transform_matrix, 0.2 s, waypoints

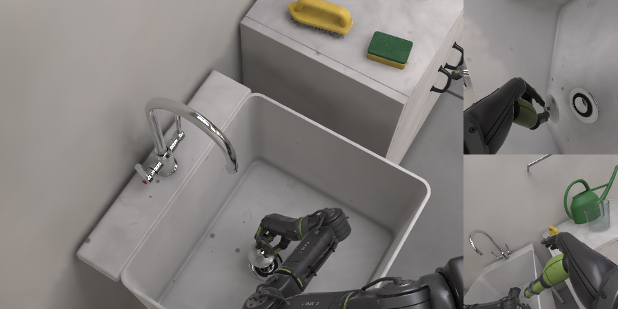R 436 -58 1080, -10 92 -39, 97 18 17, 96, tips 15 -12 123, 21 106 124, 4 106 125, -13 107 122, -28 104 102. L 360 395 659, -33 60 -73, -88 -47 0, 7, tips 16 -30 124, 16 -58 126, 6 -45 63, -10 -43 57, -22 -42 51. Camera -192 525 2373, 43 -6 -90, -22 -98 -4
right matrix: -0.226 0.969 -0.097 0.436 0.362 0.176 0.915 -0.058 0.904 0.172 -0.391 1.080; gripper: 0.096; thumb: 0.015 -0.012 0.123; index: 0.021 0.106 0.124; middle: 0.004 0.106 0.125; ring: -0.013 0.107 0.122; little: -0.028 0.104 0.102
left matrix: 0.344 -0.880 -0.327 0.360 -0.639 -0.475 0.605 0.395 -0.688 0.001 -0.726 0.659; gripper: 0.007; thumb: 0.016 -0.030 0.124; index: 0.016 -0.058 0.126; middle: 0.006 -0.045 0.063; ring: -0.010 -0.043 0.057; little: -0.022 -0.042 0.051

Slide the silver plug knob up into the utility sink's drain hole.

right matrix: -0.227 0.969 -0.097 0.436 0.361 0.176 0.916 -0.058 0.904 0.173 -0.390 1.080
left matrix: 0.347 -0.878 -0.330 0.358 -0.638 -0.479 0.603 0.395 -0.688 0.001 -0.726 0.656; gripper: 0.000; thumb: 0.017 -0.038 0.122; index: 0.017 -0.051 0.124; little: -0.021 -0.042 0.051
